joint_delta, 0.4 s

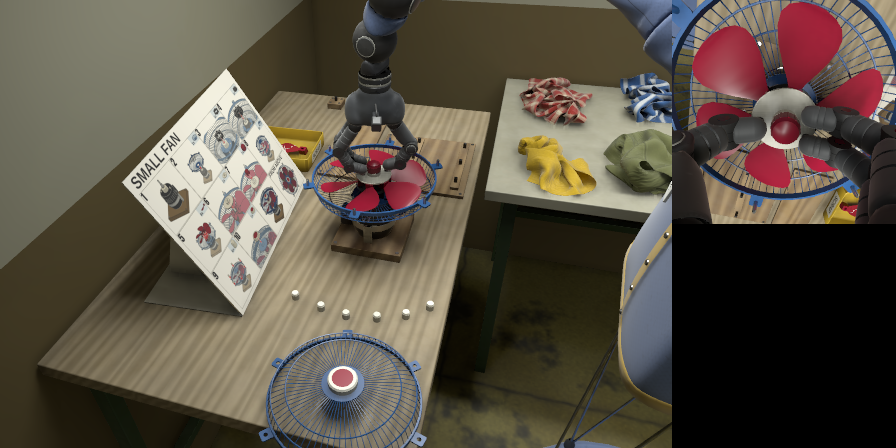R joints 123 31 -114 118 -72 22 154, 659 -109 164, 0 0 -100, 94 34 0, 30, tips 0 -28 158, 15 25 160, -15 26 160. Torso joints 622. Base. Camera 316 779 782, 34 -70 -62, -91 -41 -4

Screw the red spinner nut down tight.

R508497489500510504356501t500500500i500501500m500501500 B500500500
